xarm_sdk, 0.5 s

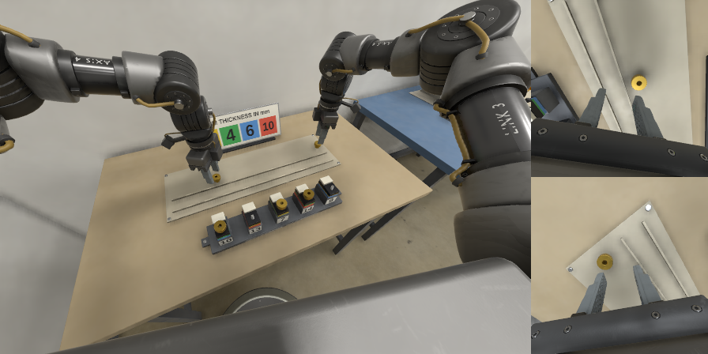R 639 -319 930, -1 1 -100, -98 20 1, 42. L 513 88 936, 0 0 -100, 95 -33 0, 42. Base. Head -10 50. Camera 126 -14 1362, 63 -11 -77, -17 -99 0
right.set_servo_cartesian([639.5, -318.5, 929.7, 179.6, 0.4, -101.4])
right.set_gripper_position(325)
left.set_servo_cartesian([512.9, 88.3, 935.8, -179.8, 0.2, 71.0])
left.set_gripper_position(324)
base.move(0.0, 0.0, 0.0)
head.move(-9.9, 50.5)

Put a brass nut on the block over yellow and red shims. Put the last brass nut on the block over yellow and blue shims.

right.set_servo_cartesian([662.6, -330.0, 904.9, 179.6, 0.0, -84.5])
left.set_servo_cartesian([542.5, 91.6, 912.6, -179.9, 0.1, 109.3])
head.move(-10.1, 50.5)
